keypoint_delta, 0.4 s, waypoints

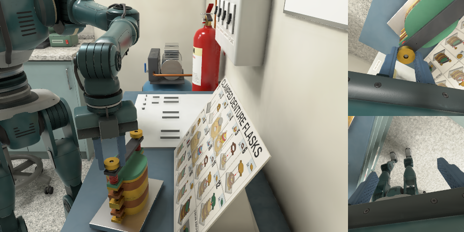R -447 122 488, 0 100 0, -76 0 -65, 110. L -129 329 474, 0 100 0, 94 0 33, 31. Base. Camera 1347, 0 43 90, 100 0 0

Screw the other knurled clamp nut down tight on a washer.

R500500500 L499501500473500489531500512 B500500500
